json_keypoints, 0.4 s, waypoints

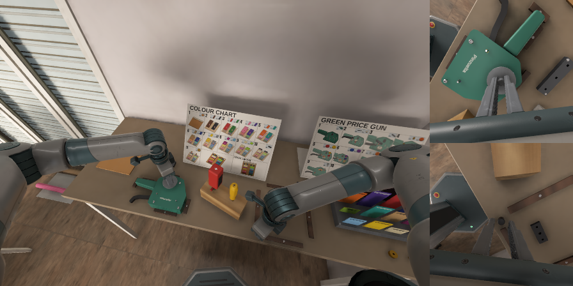R 309 -191 41, 0 -1 -100, 63 -78 1, 30. L 536 174 60, 0 0 -100, 88 48 0, 14. Base. Camera 134 -5 763, 65 -4 -76, -6 -100 0
{"right": {"points": [308.8, -190.7, 161.4, 293.4, -171.9, 41.2, 324.6, -210.8, 41.5]}, "left": {"points": [536.3, 173.5, 180.0, 551.2, 181.9, 60.0, 521.1, 165.3, 60.0]}, "base": [0.0, 0.0, 0.000]}

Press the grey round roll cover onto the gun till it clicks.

{"right": {"points": [308.7, -191.6, 161.0, 293.3, -172.7, 40.9, 324.4, -211.6, 41.2]}, "left": {"points": [536.8, 173.1, 173.8, 544.9, 178.5, 53.8, 527.4, 168.7, 53.9]}, "base": [0.0, 0.3, 0.000]}
